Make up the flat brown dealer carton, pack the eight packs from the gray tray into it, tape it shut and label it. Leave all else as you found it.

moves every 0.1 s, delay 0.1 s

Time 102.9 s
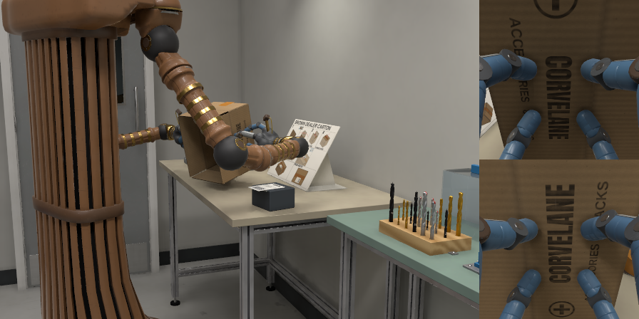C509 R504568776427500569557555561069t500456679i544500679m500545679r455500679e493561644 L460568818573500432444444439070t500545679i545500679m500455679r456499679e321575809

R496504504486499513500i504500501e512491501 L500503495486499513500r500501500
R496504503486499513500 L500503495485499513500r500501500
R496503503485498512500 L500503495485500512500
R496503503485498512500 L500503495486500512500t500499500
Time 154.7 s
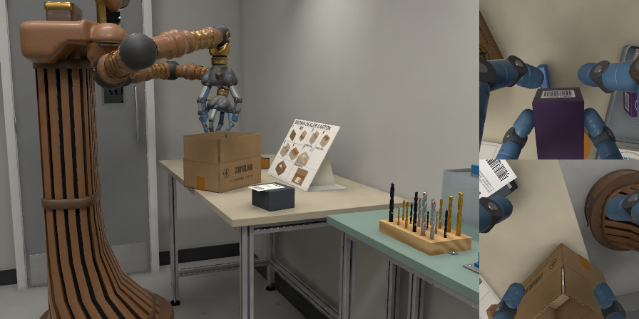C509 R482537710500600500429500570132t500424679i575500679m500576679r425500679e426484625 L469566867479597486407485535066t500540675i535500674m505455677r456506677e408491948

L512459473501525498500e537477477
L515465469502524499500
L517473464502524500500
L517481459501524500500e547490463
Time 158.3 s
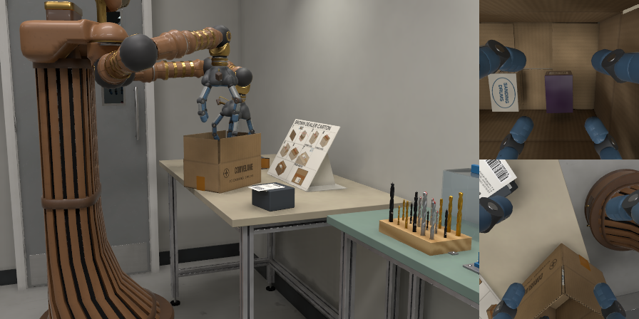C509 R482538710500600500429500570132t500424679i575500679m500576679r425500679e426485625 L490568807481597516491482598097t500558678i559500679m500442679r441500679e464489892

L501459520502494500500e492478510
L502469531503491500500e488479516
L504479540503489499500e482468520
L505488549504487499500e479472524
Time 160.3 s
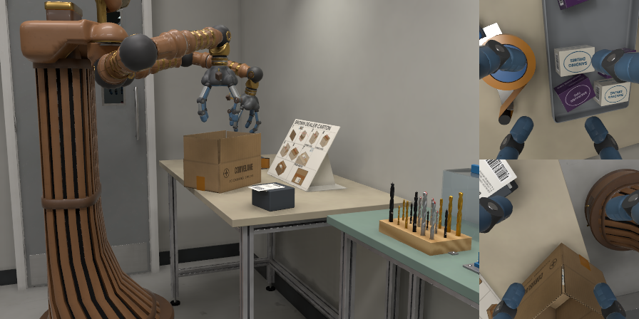C509 R482537710500600500429500570132t500424679i575500679m500576679r425500679e425485625 L503567908477595522414470541097t500558678i559500679m500442679r441500679e427475935

L505523547505486496500e498518505
L505527544505487496500e499525505
L504531540505487496500
L504536536506486496500
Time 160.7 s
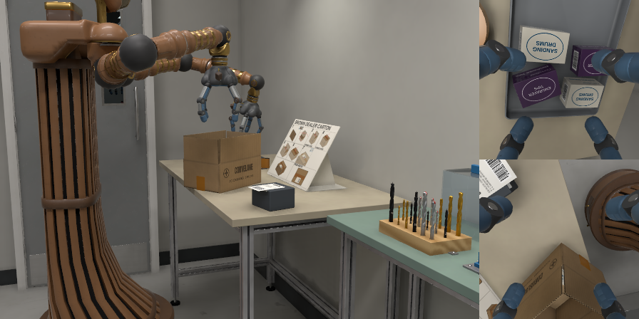C509 R482537710500600500429500570132t500424679i575500679m500576679r425500679e425485625 L506577929477595523406472519097t500558678i559500679m500442679r441500679e424483938

L503537530505487496500
L502523516503493497500
L500507504
hold
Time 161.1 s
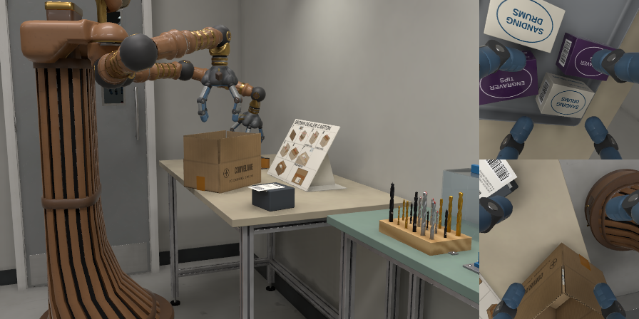C509 R482537711500600500429500570132t500424679i575500679m500576679r425500679e425485625 L508592942476594524403475501097t500558678i559500679m500442679r441500679e425493938

hold
hold
hold
L500500499
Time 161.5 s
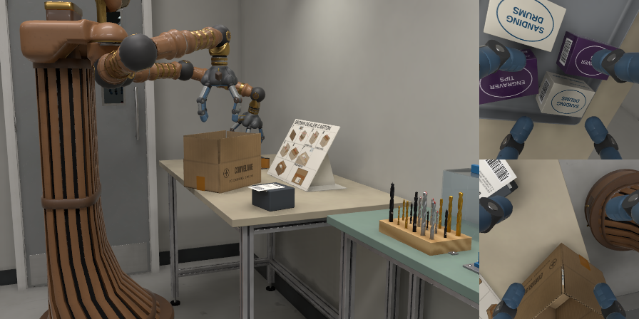C509 R482537710500600500429500570132t500424679i575500679m500576679r425500679e425484625 L508591942477594525403476501097t500558678i559500679m500442679r441500679e425493938

hold
hold
L499499499
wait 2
L500514500
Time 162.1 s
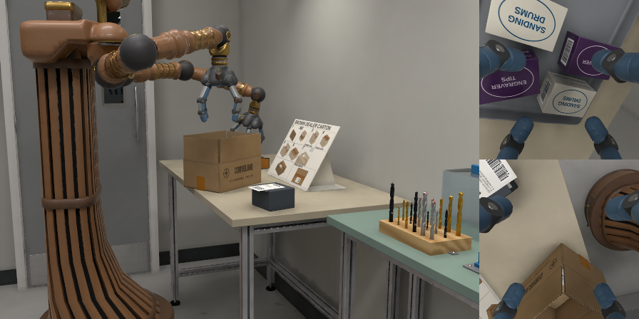C509 R482537711500600500429500570132t500424679i575500679m500576679r425500679e425484625 L508592942477594525403476501097t500558678i559500679m500442679r441500679e425493938

L500528500500501500500t500498500i497500500m500503500r503500500e509517495
L499532500t500492500i491500500m500508500r508500500e509518494
L500525500t500489500i488500500m500512500r512500500e506515495
L499514500t500489500i488500500m500512500r512500500
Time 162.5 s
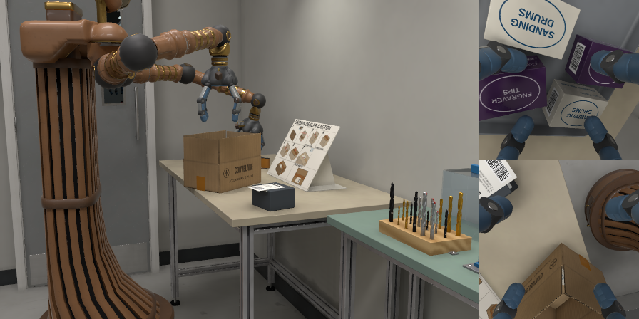C509 R482537711500600500429500570132t500424679i575500679m500576679r425500679e425485625 L508601942477594525403476502091t500555678i556500679m500445679r444500679e427498937

Lt500501500i499500499m500501499r501500499
Lt500501499i495499498m501504498r502500498
Lt500497498i490498496m502510496r507500497
Lt500492497i486498495m502514495r511500496
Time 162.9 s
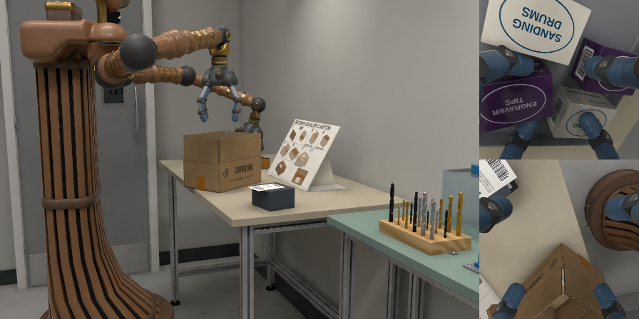C509 R482537710500600500429500570132t500424679i575500679m500576679r425500679e425485625 L508605942477594525403476502080t500549678i550502679m498450678r452500678e428500937

Li487498496m502513496
Lt500497499r504500499
hold
hold
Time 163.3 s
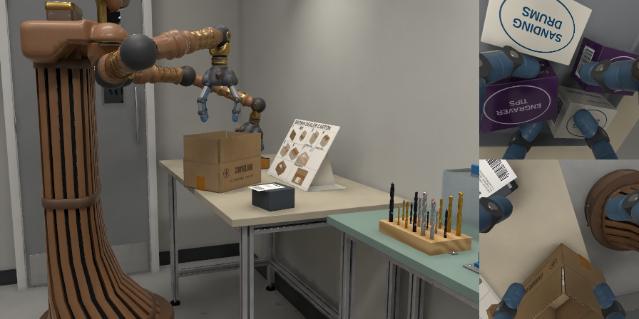C509 R482537711500600500429500570132t500424679i575500679m500576679r425500679e425485625 L508605942477594525403476502067t500542675i545505677m495455677r463500674e428500937

hold
hold
L498498500
hold
hold
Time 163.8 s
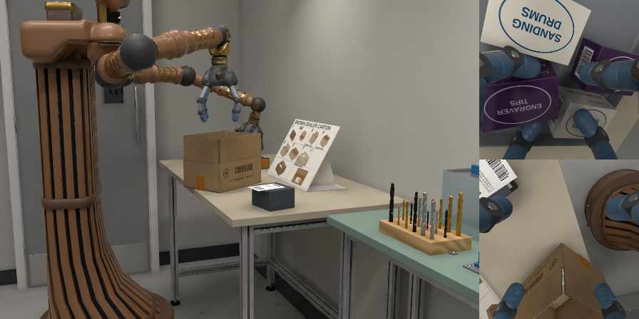C509 R482537711500600500429500570132t500424679i575500679m500576679r425500679e425485625 L508605942477594525403476502067t500541675i544505677m495455677r463500675e427500937

L499499500
hold
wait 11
L499496499500501500500
L498482497500502500500
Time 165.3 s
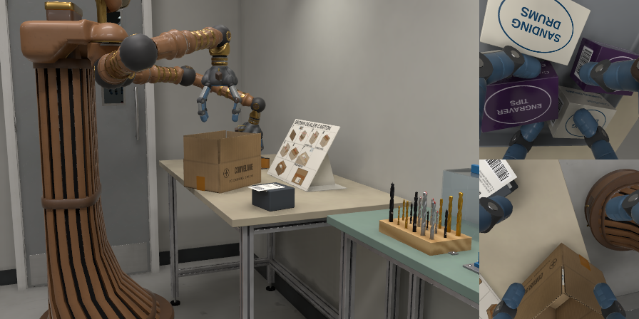C509 R482537711500600500429500570132t500424679i575500679m500576679r425500679e425485625 L508605942477594525403476502067t500541675i544505677m495455677r463500675e427500937

L497466494499504500500
L496457488496509501500e493476504
L494458480494514502500e493474503
L493460471493520502500
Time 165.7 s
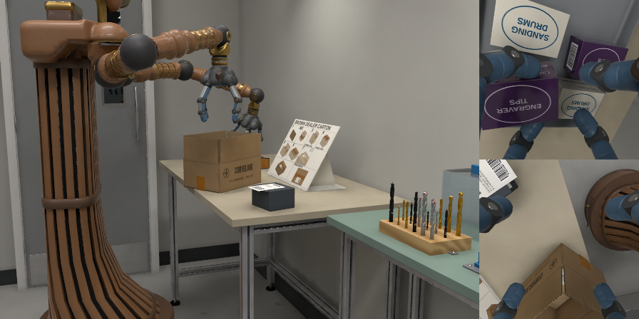C509 R482537711500600500429500570132t500424679i575500679m500576679r425500679e425484625 L507590938479595524404475513067t500541675i544505677m495455677r463500675e424493939

L490464464492524502500
L489467459491526502500
L488471455490527502500e493485502
L488475453491528502500e496486500
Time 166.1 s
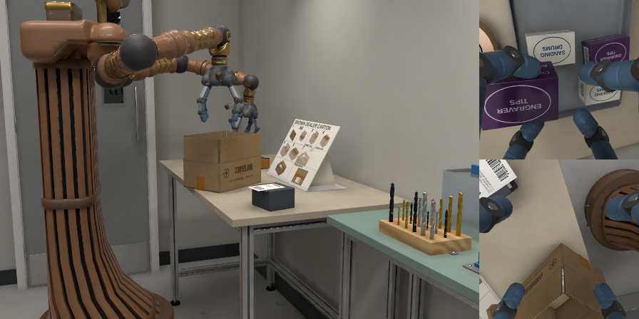C509 R482537710500600500429500570132t500424679i575500679m500576679r425500679e425485625 L503576921485597520417477550067t500541675i544505677m494455677r463500675e418483942

L488478451491529501500e497491500
L487479450491529501500
L487479449492528501500
L487479449493528500500e503497498
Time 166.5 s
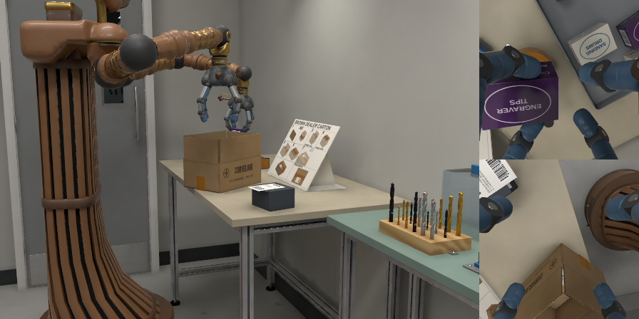C509 R482537710500600500429500570132t500424679i575500679m500576679r425500679e426485625 L498566900492599514447484583067t500541675i544505677m494455677r463500675e415477942

L487479449493529499500e504496497
L488480450493529499500e506497496
L488480450494529499500
L487479450495529498500
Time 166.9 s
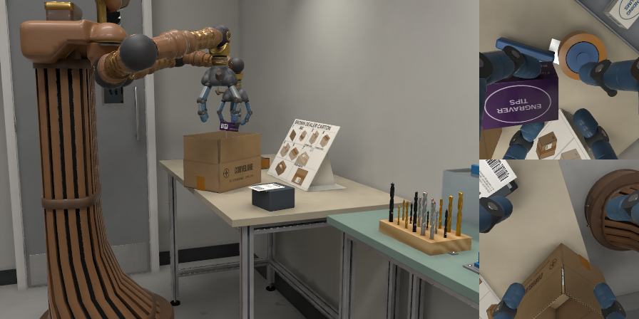C509 R482537710500600500429500570132t500424679i575500679m500576679r425500679e426485625 L493557877498600507488493599066t500541675i544505677m494455677r463500675e416475941

L487479450495529497500e512500493
L487480450495529497500e514499491
L487481450496529496500e517500489
L487483450497529496500e520502487
